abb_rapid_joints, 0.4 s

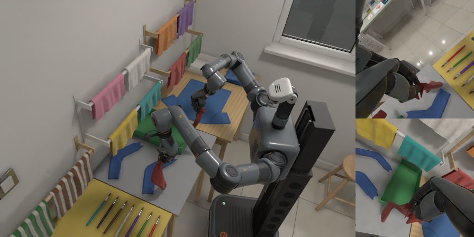R joints 97 78 -60 117 -87 107 -89, 422 -140 322, -16 9 -98, 83 -52 -18, 0, tips 16 44 121, 24 56 125, 6 56 124, -13 51 121. L joints 101 63 -75 93 119 -112 -147, 565 191 295, 35 -14 -93, 86 -35 38, 0, tips 19 -47 120, 25 -62 126, 6 -55 124, -13 -51 121. Torso joints 548. Base. Camera 465 1039 1346, 4 -73 -68, -99 -12 7
T_ROB_R: MoveAbsJ [97.5,78.1,-59.7,117.3,-87.1,107.2,-89.0], vmax, fine, tool0;
T_ROB_R: g_MoveTo 0.0;
T_ROB_R: Set_thumb [16.0,44.3,120.9];
T_ROB_R: Set_index [24.3,56.1,124.6];
T_ROB_R: Set_middle [5.6,56.1,124.0];
T_ROB_R: Set_ring [-12.9,50.6,120.9];
T_ROB_L: MoveAbsJ [101.3,63.1,-75.1,92.8,118.6,-111.7,-147.2], vmax, fine, tool0;
T_ROB_L: g_MoveTo 0.0;
T_ROB_L: Set_thumb [19.3,-47.4,120.2];
T_ROB_L: Set_index [24.8,-61.6,125.6];
T_ROB_L: Set_middle [5.6,-55.2,124.1];
T_ROB_L: Set_ring [-13.0,-51.4,120.8];
Set_torso [548.2];
Set_base [0.0,0.0,0.0];

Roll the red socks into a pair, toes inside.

T_ROB_R: Set_thumb [20.5,69.0,107.9];
T_ROB_R: Set_index [22.4,37.9,116.3];
T_ROB_R: Set_middle [5.6,47.1,119.8];
T_ROB_R: Set_ring [-13.0,50.5,120.9];
T_ROB_L: MoveAbsJ [100.5,63.6,-75.1,91.6,117.2,-112.1,-149.2], vmax, fine, tool0;
T_ROB_L: Set_thumb [21.1,-68.8,108.3];
T_ROB_L: Set_index [22.8,-39.6,116.6];
T_ROB_L: Set_middle [5.6,-47.8,120.0];
T_ROB_L: Set_ring [-13.1,-51.4,120.8];
